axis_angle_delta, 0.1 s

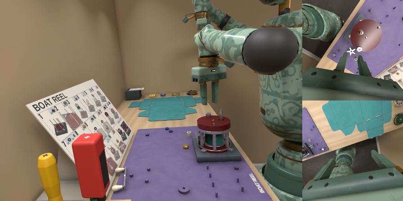R 391 -237 371, 0 0 -100, 0 -100 0, 110. L 393 200 170, 0 0 -100, 85 53 0, 32. Base. Camera 446 907 358, 21 -95 -24, -98 -19 -10

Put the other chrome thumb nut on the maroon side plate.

right position: 0.0 0.0 0.0
left position: -0.5 -1.7 -0.1; rotation: 0.00 0.00 1.00 25.0
base: 0.0 0.0 0.0
